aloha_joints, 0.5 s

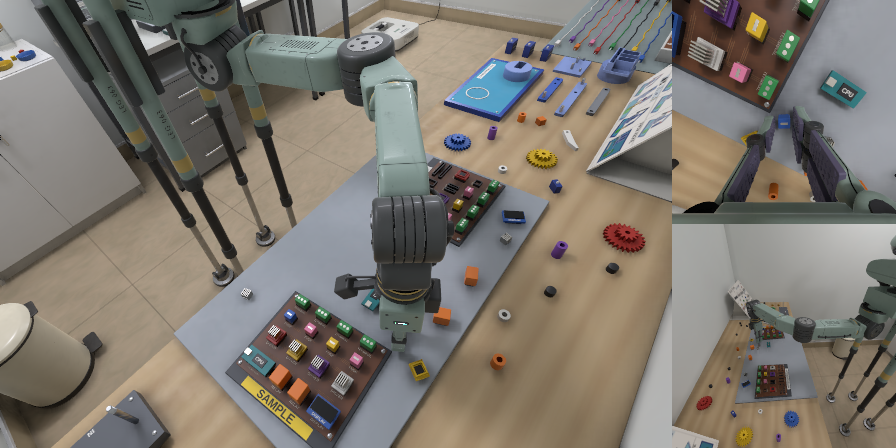R joints -13 95 91 67 85 91 95, 819 -230 41, -1 0 -100, -50 87 0, 22. Torso joints 613. Base. Camera 931 -441 570, -47 47 -75, 78 61 -10
[-0.219, 1.653, 1.594, 1.176, 1.481, 1.585, 1.663, 0.18, 0.613, 0.000, 0.000, 0.000]

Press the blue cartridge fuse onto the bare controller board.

[-0.221, 1.646, 1.598, 1.180, 1.486, 1.577, 1.662, 0.06, 0.613, 0.000, 0.000, 0.000]
